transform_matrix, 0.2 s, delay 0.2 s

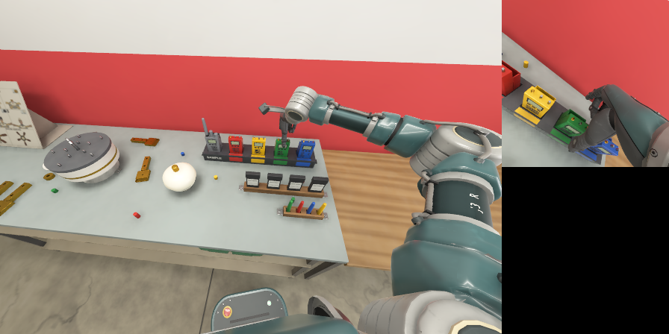R 635 -228 945, 1 0 -100, 98 -20 1, 68, tips 15 -7 124, 19 101 125, 5 51 98, -11 48 98, -22 53 104. Base. Head -9 50. Camera 130 -17 1384, 63 -10 -77, -16 -99 0
matrix: 0.204 0.979 0.009 0.635 0.979 -0.204 -0.002 -0.228 -0.001 0.009 -1.000 0.945; gripper: 0.068; thumb: 0.015 -0.007 0.124; index: 0.019 0.101 0.125; middle: 0.005 0.051 0.098; ring: -0.011 0.048 0.098; little: -0.022 0.053 0.104
base: 0.000 0.000 0.000
head: -0.161 0.874

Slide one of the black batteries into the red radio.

matrix: 0.204 0.979 0.009 0.635 0.979 -0.204 -0.003 -0.228 -0.001 0.009 -1.000 0.945; gripper: 0.072; thumb: 0.015 -0.013 0.123; index: 0.015 0.106 0.123; middle: 0.007 0.044 0.074; ring: -0.010 0.040 0.067; little: -0.021 0.039 0.060
